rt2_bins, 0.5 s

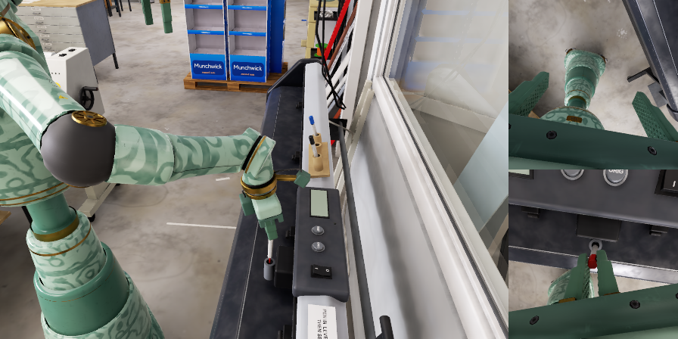R 365 -563 175, 18 -8 -98, -41 -91 0, 11. L 412 -13 497, 0 0 -100, 0 -100 0, 110. Camera 2 -979 721, 50 65 -57, 79 -61 0

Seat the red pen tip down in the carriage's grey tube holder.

0 128 129 93 128 128 128 238 128 128 128 128 128 128 0
